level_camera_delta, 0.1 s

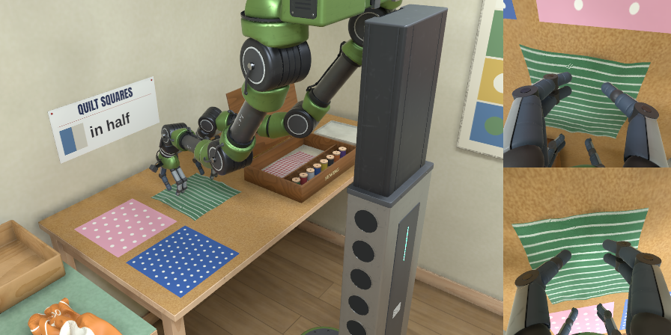R -200 903 1640, 9 99 -7, 75 -12 -65, 47, tips 0 -32 146, 12 31 147, -12 32 147. L -314 904 1529, 9 99 -7, -75 12 65, 43, tips 0 30 145, 12 -30 146, -12 -30 146. Base. Camera 965, -2 48 88, 100 4 0

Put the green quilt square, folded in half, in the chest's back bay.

R502500500501500502482t500514497i500490498m500489498 L502500498501500502477t500484495i500513497m500513497 B500500500
